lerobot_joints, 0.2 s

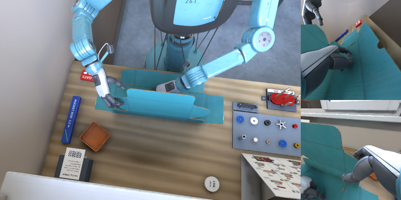R joints 0 49 21 117 71 -62 33, 473 -353 168, 17 60 -78, 97 -22 4, 49, tips 15 14 125, 21 77 125, 4 79 125. L joints 63 -2 -86 69 68 -38 -18, 429 -186 1, 1 -15 -99, -13 98 -15, 0, tips 33 -78 95, 29 -109 122, 5 -40 64. Torso joints 267. Base. Camera 785 -275 969, -33 4 -94, 11 99 0
{"right_j1.pos": 0.0, "right_j2.pos": 48.6, "right_j3.pos": 20.7, "right_j4.pos": 116.8, "right_j5.pos": 70.6, "right_j6.pos": -62.0, "right_j7.pos": 32.8, "right_grip.pos": 51, "right_thumb_x.pos": 15.2, "right_thumb_y.pos": 14.5, "right_thumb_z.pos": 124.5, "right_index_x.pos": 20.7, "right_index_y.pos": 77.4, "right_index_z.pos": 124.9, "right_middle_x.pos": 4.2, "right_middle_y.pos": 79.0, "right_middle_z.pos": 125.3, "left_j1.pos": 63.5, "left_j2.pos": -2.3, "left_j3.pos": -85.7, "left_j4.pos": 68.6, "left_j5.pos": 67.6, "left_j6.pos": -38.0, "left_j7.pos": -17.6, "left_grip.pos": 0, "left_thumb_x.pos": 32.9, "left_thumb_y.pos": -78.3, "left_thumb_z.pos": 94.5, "left_index_x.pos": 29.1, "left_index_y.pos": -109.0, "left_index_z.pos": 121.7, "left_middle_x.pos": 5.4, "left_middle_y.pos": -40.0, "left_middle_z.pos": 64.2, "t1.pos": 266.8, "forward.pos": 0.0, "left.pos": 0.0, "turn_left.pos": 0.0}

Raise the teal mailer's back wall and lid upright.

{"right_j1.pos": -3.8, "right_j2.pos": 41.8, "right_j3.pos": 22.9, "right_j4.pos": 110.9, "right_j5.pos": 79.7, "right_j6.pos": -57.7, "right_j7.pos": 21.9, "right_grip.pos": 50, "right_thumb_x.pos": 15.3, "right_thumb_y.pos": 14.4, "right_thumb_z.pos": 124.5, "right_index_x.pos": 20.6, "right_index_y.pos": 75.9, "right_index_z.pos": 124.8, "right_middle_x.pos": 4.0, "right_middle_y.pos": 79.2, "right_middle_z.pos": 125.2, "left_j1.pos": 63.8, "left_j2.pos": -3.3, "left_j3.pos": -86.7, "left_j4.pos": 67.0, "left_j5.pos": 66.8, "left_j6.pos": -39.5, "left_j7.pos": -17.0, "left_grip.pos": 0, "left_thumb_x.pos": 32.9, "left_thumb_y.pos": -78.3, "left_thumb_z.pos": 94.5, "left_index_x.pos": 27.1, "left_index_y.pos": -96.0, "left_index_z.pos": 125.7, "left_middle_x.pos": 5.3, "left_middle_y.pos": -40.0, "left_middle_z.pos": 64.1, "t1.pos": 266.3, "forward.pos": 0.0, "left.pos": -0.1, "turn_left.pos": 0.0}
